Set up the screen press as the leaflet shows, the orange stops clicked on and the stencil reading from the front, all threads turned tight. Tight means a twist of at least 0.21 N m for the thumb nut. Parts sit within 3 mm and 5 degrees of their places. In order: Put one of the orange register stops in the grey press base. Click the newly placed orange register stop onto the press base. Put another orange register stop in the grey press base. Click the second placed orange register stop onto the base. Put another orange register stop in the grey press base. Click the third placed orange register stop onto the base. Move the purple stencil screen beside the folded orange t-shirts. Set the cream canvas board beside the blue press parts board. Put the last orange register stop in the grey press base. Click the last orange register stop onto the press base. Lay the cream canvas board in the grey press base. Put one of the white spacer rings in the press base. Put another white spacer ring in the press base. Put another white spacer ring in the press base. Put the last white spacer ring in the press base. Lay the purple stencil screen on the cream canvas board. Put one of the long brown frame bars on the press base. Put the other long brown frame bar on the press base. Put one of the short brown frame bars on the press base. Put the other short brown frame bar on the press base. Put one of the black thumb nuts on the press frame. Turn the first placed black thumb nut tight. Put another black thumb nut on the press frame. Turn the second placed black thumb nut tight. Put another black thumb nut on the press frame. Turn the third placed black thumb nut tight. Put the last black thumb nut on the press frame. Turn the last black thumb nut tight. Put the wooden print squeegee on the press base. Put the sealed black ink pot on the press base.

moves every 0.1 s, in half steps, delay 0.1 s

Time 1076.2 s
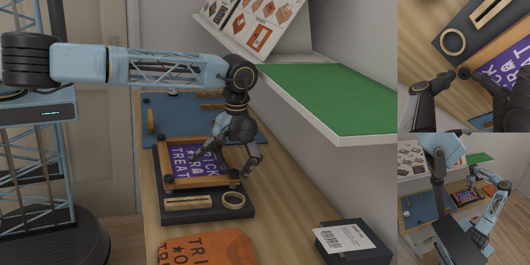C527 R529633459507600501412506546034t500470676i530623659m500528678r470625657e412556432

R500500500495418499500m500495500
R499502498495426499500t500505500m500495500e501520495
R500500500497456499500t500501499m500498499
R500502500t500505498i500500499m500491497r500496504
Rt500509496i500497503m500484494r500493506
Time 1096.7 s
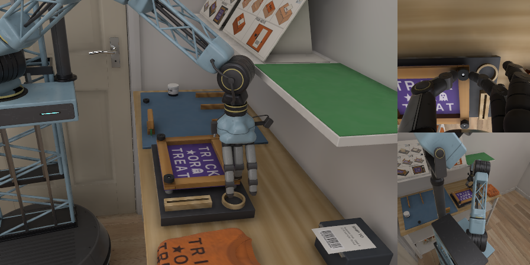C527 R529634459507600501502501400022t500475675i530595676m500521677r470594676e428510490

R502502503507596500500
R502502503507596500500t500510497m500486495
R501502502505596501500
R502502503505594501500
R501502502507592500500t500505498m500490497e512504528
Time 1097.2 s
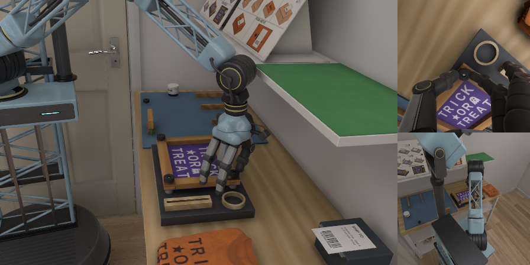C527 R529634459507600501423506437021t500477675i530595676m500522678r470594676e432510500

R501502502507592500500t500501500m500497500
R501504502505590501500t500499500m500499500
R500504504504562502500t500498500m500500499
Rt500498500m500500499
R500502500500504500500t500498500m500500499
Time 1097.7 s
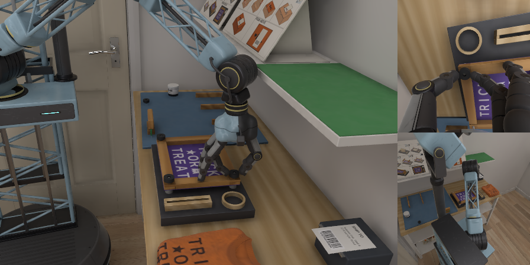C527 R529634459507600501400507503025t500477675i530595676m500525678r470594676e435511508

Rt500495500m500502500
R498502501500496500500m500502500
R497500499500468500500t500497500
R498498497497434499500
R498496497495412499500t500499500i500515492r500514493
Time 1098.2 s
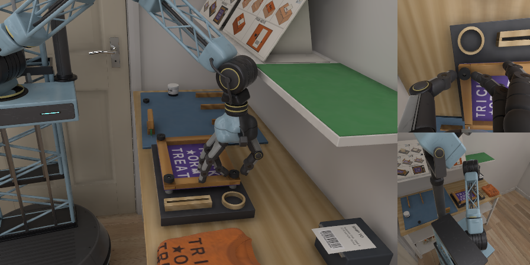C527 R529634459507600501401507487032t500472675i530595676m500527678r470594676e435511507

R500498500493406497500t500498501i500517491r500517491
R500500500493406497500i500517490r500521488
R499502498493406500500i500516489r500518488
R500502500493406500500i500514490m500501500r500513490
R501502502495406499500i500510492r500508493
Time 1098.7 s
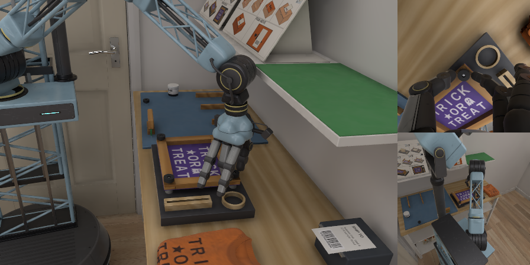C527 R529634459507600501447505415034t500470676i530617664m500527678r470619662e431510498

R500500500495406499500i500505496
R499500498495406499500i500502498
R500500500495406499500i500504496
R497500499495406499500i500503497
R498498501493406500500i500504497
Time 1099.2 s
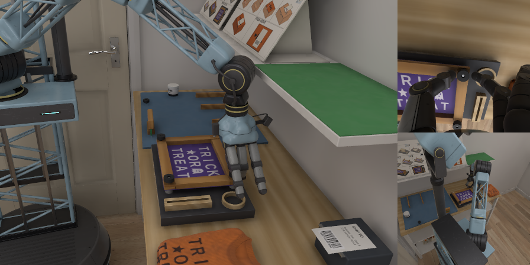C527 R530634459507600501533499405035t500470676i530622659m500528678r470624657e428510488

R500498500492406498500
R500498500493406497500i500503498
R499498498495406499500
R500498500495406499500e484512458
R501498502493406500500
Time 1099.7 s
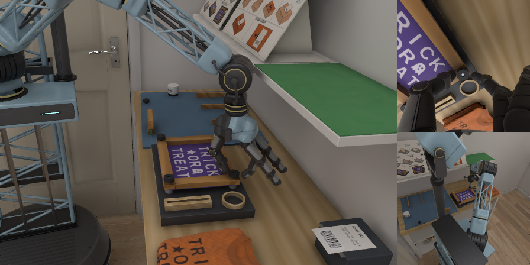C527 R530634459508600501594493466035t500470676i530625657m500528678r470624657e424512479

R500498500493406500500
R498498501495406499500
R497500499495406499500
R499500498493406500500
R501502502493408500500
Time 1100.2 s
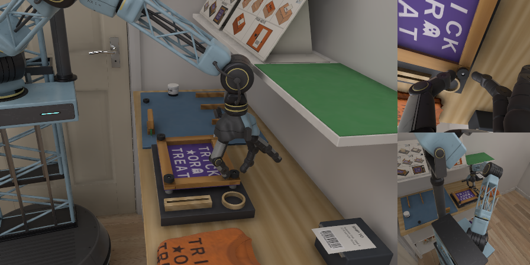C527 R529633459508600501585493552035t500470676i530624658m500528678r470624657e421515469

R501504502495410499500
R500504500495410499500t500503500m500497500
R497504499495410499500t500505500m500495500
R498504501495418499500t500505500
R499502498496452498500t500501500m500495500
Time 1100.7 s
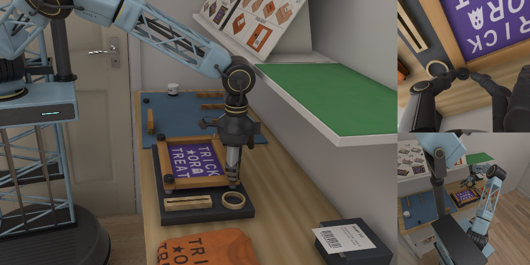C527 R529634459507600501517498599029t500473676i530624658m500525678r470624657e419520461

R500500500499484498500t500503499i500500499m500495499r500499501
Rt500509497i500497503m500486495r500494505
Rt500515494i500493506m500478491r500493506
Rt500514495i500492506m500480492r500492506
Rt500514495i500491507m500479492r500492506
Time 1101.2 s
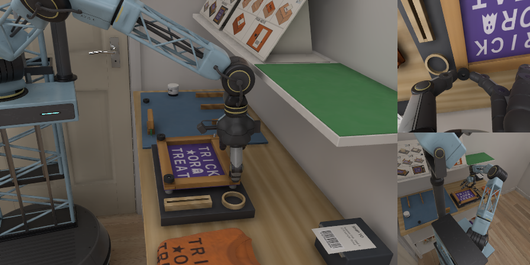C527 R530635459508600501503499600023t500476675i530619662m500522677r470619662e418521458

R498498501500504500500i500492505r500492506
R498498501501534502500i500492505r500492505e504496507
R498498501505570501500r500492505
R498498501507588500500i500492505r500492505
R498496501505592501500i500492504m500480493r500492505
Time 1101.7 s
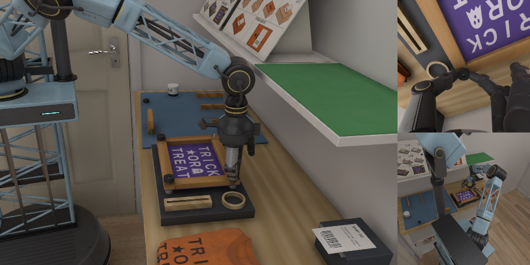C527 R530635459508600501536496593022t500476675i530607670m500522677r470607670e418520460

R501496502507592503500t500513496r500492505
R499496503508594502500i500496502r500493504
R498498501500500500500t500513496i500495502m500482493
Rt500513496i500495502m500483493r500498501
hold
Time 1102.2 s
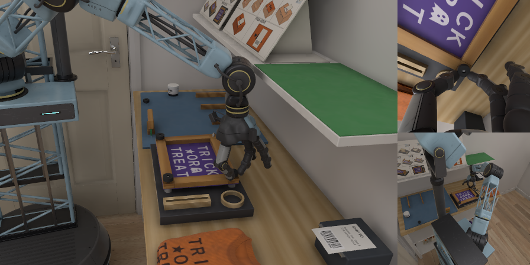C527 R530635458508600500573494568016t500479675i530597675m500518677r470598676e421517466

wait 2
Rr500499500
Rt500505498m500492497
R499496503t500499500m500499500r500501500
Rm500501500r500501500
Rt500499500
Rm500501500
R498496501t500499500m500501500
Rt500495500i500504498m500506500r500503498
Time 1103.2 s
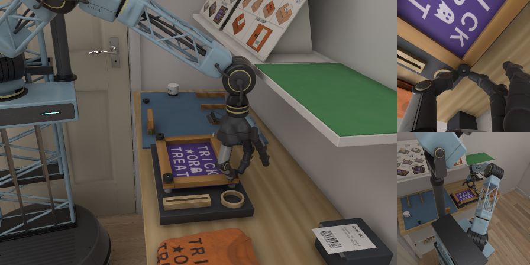C527 R530634458508600500571494570020t500477675i530595676m500520678r470598676e421517466

Rt500491500i500515492m500509500r500514492
Ri500520489r500516490
Rt500495500i500520488m500504500r500516490
Ri500516489r500512491
Ri500510492r500511491
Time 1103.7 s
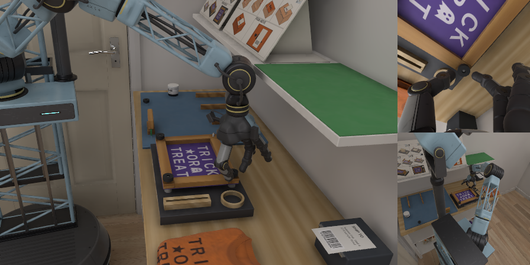C527 R530634458508600500571494570037t500469675i530613666m500529678r470613667e421517466

R499500498i500506494r500506495
hold
Ri500502498r500505496
Ri500502499r500504497
hold
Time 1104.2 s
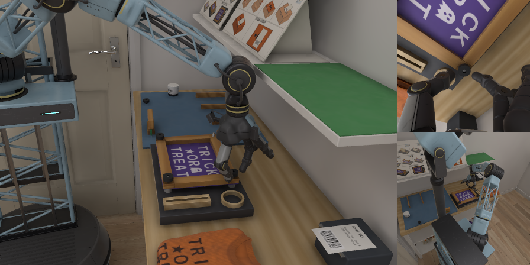C527 R530634458508600500571494570037t500468675i530623658m500529678r470622659e421517466

hold
R494496506503538501500
R491494512507576500500t500503500i500499501m500494499r500499501
R494494513508592502500t500501501i500500499m500499501r500501500
R498498504508594502500t500504499i500499501m500493498r500498502
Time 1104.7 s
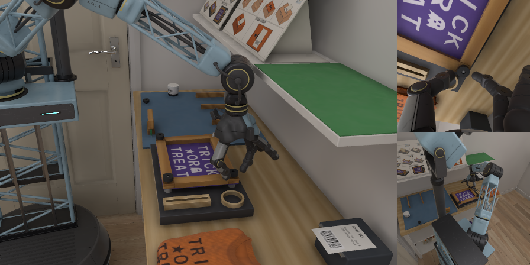C527 R529633459508600501587493548036t500469675i530625657m500528678r470624657e421515469

R500500500507596500500t500500501i500501499m500502501r500500499
R498498501507596500500
R497500499505594501500r500503497
R499502498507594503500
R500502500508596502500
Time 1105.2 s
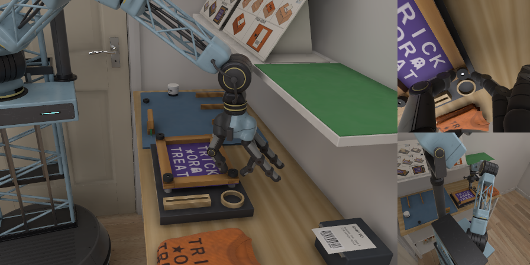C527 R529633460508600501592493461034t500470676i530623658m500527678r470620661e424511479

R500500500507592500500
R500502500503558501500r500505496
R498504501500522500500
Rr500503497
hold
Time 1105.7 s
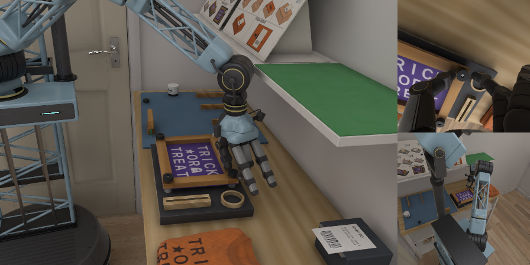C527 R529634460508600501551497414035t500470676i530623658m500528678r470624657e427510485

hold
R502500499t500504500m500496500
Rt500506500m500495500
R500500500500504500500t500506500m500494500
R500498500500510500500t500501500m500494500
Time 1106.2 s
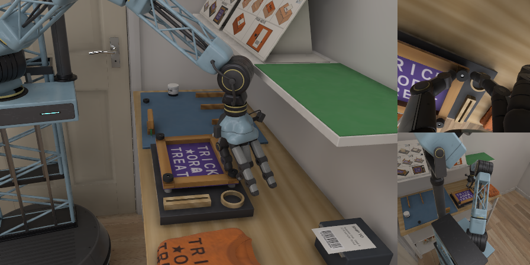C527 R529634460508600501551497414029t500472677i530623658m500524678r470625656e427510485

R502500499501512502500t500506498i500501499m500493498r500498502
R502500499503512501500t500513495i500497502m500483493r500493506
R500500500502510499500t500520492i500493506m500476489
R499498498500508500500t500518493i500491507m500478490r500492506
Rt500519493i500493505m500476489r500492506
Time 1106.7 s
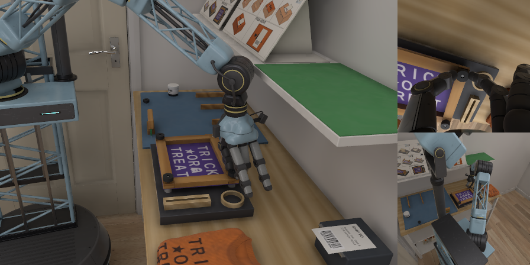C527 R529634460507600502543498410022t500474676i530617664m500520677r470619662e427510486

Rt500520492i500494504m500474488r500492506
Rt500521492i500493505m500473488r500492505
Ri500492505m500473487r500492505
R500498500499502498500i500494504r500492505
R497498499500512500500i500498501r500492505e496496498
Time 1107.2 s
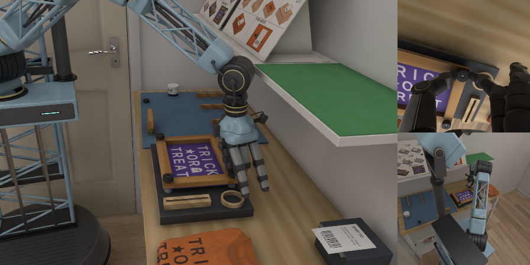C527 R529635460507600501541498409022t500474676i530606672m500519677r470607669e427510487

R496498500502522499500i500499501r500492505
R496498500502528499500t500516494i500498501m500480491r500492504
R496498500503530501500t500512496i500498501m500485494
R497498499503528501500t500514495i500501499m500481492
R497498499503528501500t500517494i500500499m500476490r500497501
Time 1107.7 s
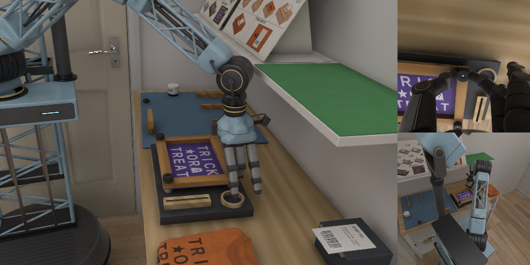C527 R529635460508600501521500402022t500475675i530603673m500520677r470597676e427509488

R497498499503530501500t500519493i500499500m500473488
R497498499503530501500t500521491i500497502m500470485
R497498499503528501500i500495503m500470486
R498496501501528502500i500496502
R498496501503530501500i500499500
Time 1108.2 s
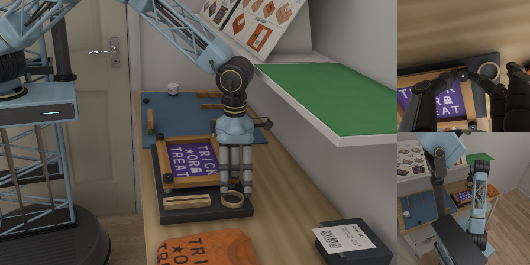C527 R529635460508600501494502400021t500475675i530600675m500520677r470594676e428509490

R498496501503530501500i500499500
R498496501503528501500i500498500
R498496501502526499500t500519492i500497501m500473488
R498496501502516499500t500518493i500496502m500475489
Rt500519492m500473488
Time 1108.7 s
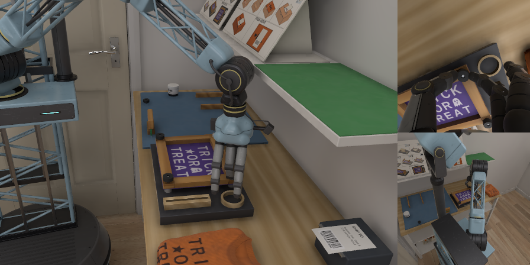C527 R529635460508600501469504405021t500475675i530596675m500520677r470594676e430509494

R498496501500502500500t500521491i500498501m500470486
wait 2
Rt500516494m500477490
R501496502t500506498m500492497
Rt500499500m500500501
R500494500m500501500
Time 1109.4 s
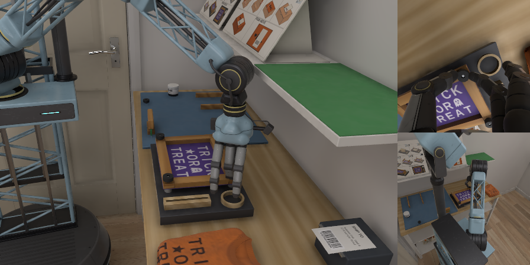C527 R529635460508600501468503405022t500475675i530594677m500521677r470594676e430509494

Rt500499500
Rt500499500m500500499
Rt500497500m500502499
Rt500495500m500503500
Rt500496500m500503500
Rt500498500i500510495m500503500r500510495
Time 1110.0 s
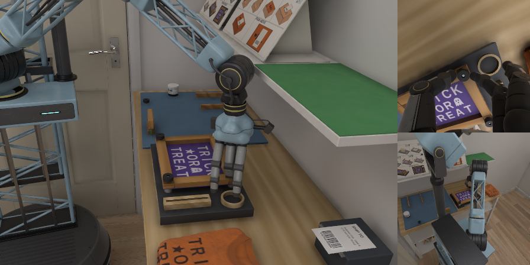C527 R529634460508600501468504405030t500471676i530594677m500525677r470594676e430509494

R498498501500494500500i500517491m500502501r500519489
R498498501497460499500i500517491r500520488
R498498501495426499500i500516489m500501501r500519487
R498498501493410500500i500514490r500514490
R498498501493408500500i500512490r500508494
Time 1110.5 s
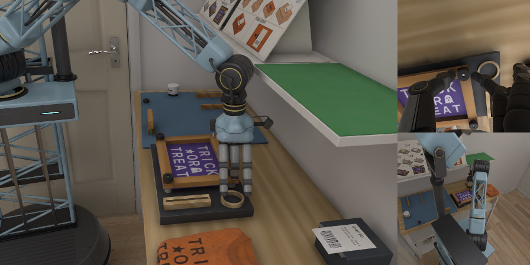C527 R529634460508600501504501400034t500469676i530614666m500527678r470617663e428509491

R500498500495408499500r500505496
R499500498495408499500i500503497
R500500500495408499500i500505496
R501500502495414499500i500505496r500501499
R500502500496446500500i500504496
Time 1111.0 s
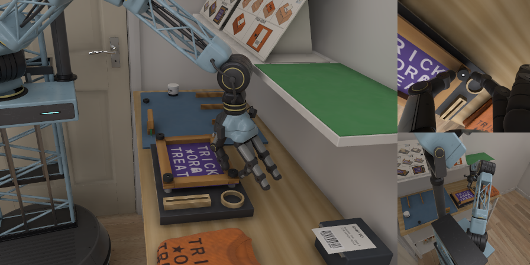C527 R529633460508600501579495439035t500469676i530622659m500528678r470624658e425510482

R497504499498480501500i500501499
Ri500501499
Ri500503497
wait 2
R502498499t500503500i500502498m500496500
R502498499500504500500t500504500m500495500
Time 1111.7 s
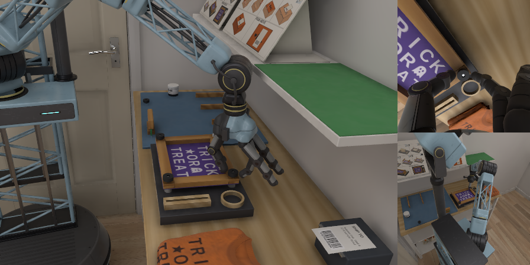C527 R529634460507600501588494453035t500469676i530622659m500528678r470624657e424511479

R500500500502514499500t500504500m500495500
R497500499502524499500t500504500i500503497m500495500
R497498499503530501500t500502500i500503497m500497499
R498498501503530501500t500509497i500501499m500486495r500496504
R499500498503530501500t500517494i500498502m500474489r500493506
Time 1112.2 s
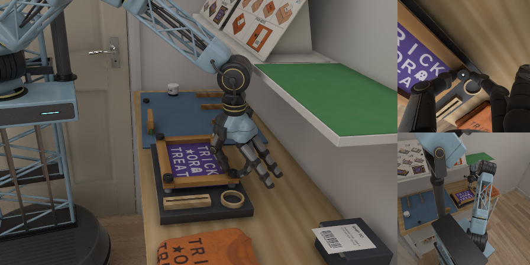C527 R529634460508600501579495439026t500473676i530621660m500523678r470624657e425510481

R499500498502532499500t500522491i500494505m500467484r500493506
R499500498502532499500i500492506r500492506
R498500501503530501500t500523491i500492506m500468484r500492506
R500500500503530501500i500494505r500492506
R500500500501532502500i500494504r500492505
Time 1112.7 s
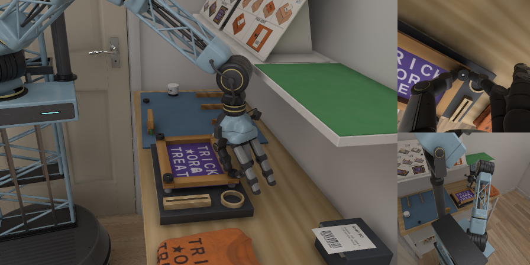C527 R529634460508600502559497419022t500475675i530613667m500520677r470615665e426510484

R498500501501532502500i500496502m500468485r500492505
R498500501503530501500i500498501r500492505
R499500498503530501500r500492505
R500502500503532501500
R498502501502532499500
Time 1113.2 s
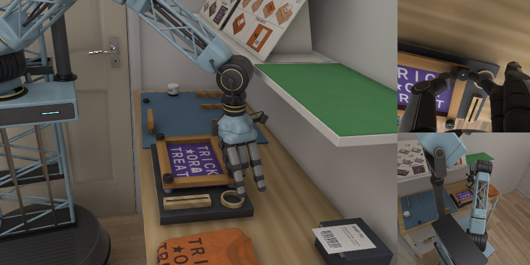C527 R529634460507600502534499406022t500475675i530603673m500520677r470603673e427509487

R497500499502532499500
R500500500503532501500
R500500500503530501500
R498500501501524502500
R498500501501516502500
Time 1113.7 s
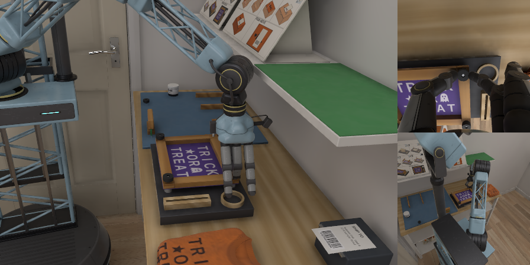C527 R529634460508600502506501400022t500475675i530603673m500520677r470600675e428509490

R500500500502512499500
R500500500500498500500
hold
hold
hold
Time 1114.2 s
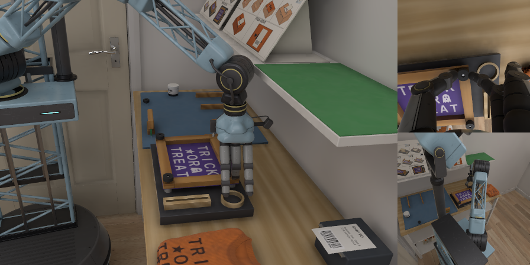C527 R529634460507600501502501400022t500475675i530603673m500521677r470600675e429509491

hold
R500500500500506500500
R500500500500508500500
R500500500500508500500
R500500500500508500500
hold
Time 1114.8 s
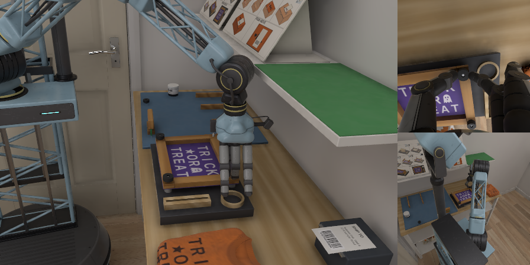C527 R529634460507600501499501400022t500475675i530603673m500521677r470600675e429509491

R501500502500504500500
hold
R500500500
R500500500
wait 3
R500500500502514499500
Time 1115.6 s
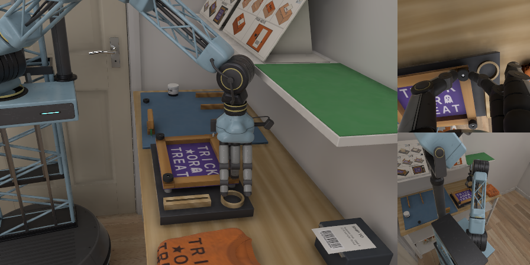C527 R529634460507600501496501400022t500475675i530603673m500521677r470600675e429509492

R503500501503526501500
R501502502503528501500
R498502501500524500500t500518493
R497502502500520500500t500516494m500469486
R497504502501516502500t500513496m500471487
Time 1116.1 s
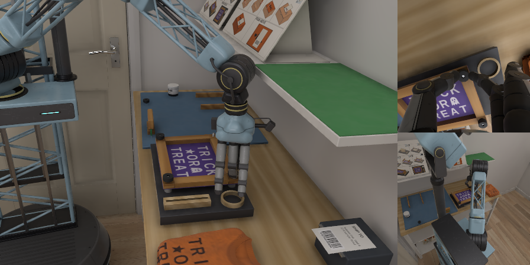C527 R529633460508600501477503403017t500480673i530603673m500520678r470600675e430509493

Rt500508498i500506496m500478491r500501499
Rt500503499i500507495m500483493r500502498
Rt500500501i500509494m500488495r500504497
Rt500497501i500510493m500492497r500506496
Rt500499501i500506496m500494498
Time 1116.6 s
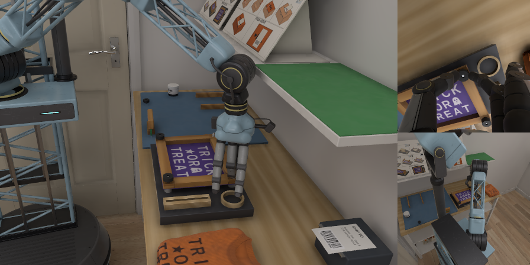C527 R529633459508600502472504404018t500479674i530606672m500521678r470602673e430509494

R499506503t500501500i500500501m500498500r500500501
Ri500496503m500499500r500496503
Rt500500499m500500499r500495503
Rt500499500m500500499
R500504500t500498500i500498502
